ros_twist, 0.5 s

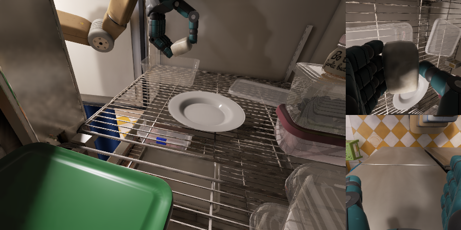R 291 -338 1475, 0 0 -100, 0 100 0, 156, tips 0 -96 181, 43 93 184, 14 93 184, -14 93 184, -43 93 184. L 695 347 1411, 52 0 -86, 86 2 52, 59, tips 0 40 180, 43 -44 184, 14 -44 184, -14 -44 184, -43 -44 184. Camera 810 -260 1515, -17 81 -55, 97 24 6

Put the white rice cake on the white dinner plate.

right_twist: {linear: {x: -0.002, y: 0.001, z: 0.000}, angular: {x: 0.00, y: 0.00, z: 0.00}}
right_gripper: {position: 0.156}
right_thumb: {thumb_x: 0.000, thumb_y: 0.000, thumb_z: 0.000}
right_index: {index_x: 0.000, index_y: 0.000, index_z: 0.000}
right_middle: {middle_x: 0.000, middle_y: 0.000, middle_z: 0.000}
right_ring: {ring_x: 0.000, ring_y: 0.000, ring_z: 0.000}
right_little: {little_x: 0.000, little_y: 0.000, little_z: 0.000}
left_twist: {linear: {x: 0.003, y: -0.001, z: 0.004}, angular: {x: 0.00, y: 0.00, z: 0.00}}
left_gripper: {position: 0.044}
left_thumb: {thumb_x: 0.000, thumb_y: 0.000, thumb_z: 0.000}
left_index: {index_x: 0.000, index_y: 0.000, index_z: 0.000}
left_middle: {middle_x: 0.000, middle_y: 0.000, middle_z: 0.000}
left_ring: {ring_x: 0.000, ring_y: 0.000, ring_z: 0.000}
left_little: {little_x: 0.000, little_y: 0.000, little_z: 0.000}
